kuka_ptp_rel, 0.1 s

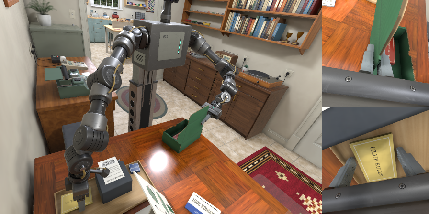R joints 69 49 -126 27 -49 30 11, 466 -721 21, -2 -8 -100, 96 -27 0, 80. L joints 61 23 -86 88 -30 8 53, 516 -60 145, 1 -87 -50, -100 -1 0, 8. Torso joints 787. Base. Camera 874 -783 668, -59 62 -52, 66 74 13

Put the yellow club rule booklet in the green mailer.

R: PTP_REL {A1 -0.10, A2 -0.11, A3 -0.09, A4 -0.20, A5 0.09, A6 0.17, A7 0.05}
R: GRIP(64.9)
L: GRIP(4.4)
